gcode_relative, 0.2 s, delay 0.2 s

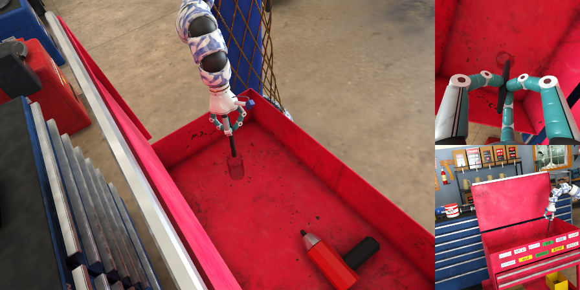R 567 -495 991, 22 -5 -97, -5 -100 4, 9, tips 0 -16 133, 6 4 129, -13 9 132. Camera 1058 -748 1640, -57 23 -79, 54 83 -15

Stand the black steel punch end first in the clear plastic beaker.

G91 G1 X1.3 Y-0.7 Z-24.4 A-0.2 B0.8 C0.0 S0.0
